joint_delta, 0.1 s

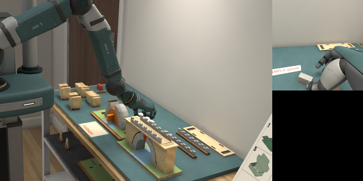R joints -88 55 105 -27 46, 48 623 72, -42 32 -85, 60 80 0, 27, tips 15 18 125, 15 76 125, 7 43 74. Torso joints 731. Base. Camera 1277 -202 732, -79 50 -35, 51 86 7

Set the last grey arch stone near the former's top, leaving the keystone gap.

R492533471497499499t500500500i500500499m500500500 B500500500
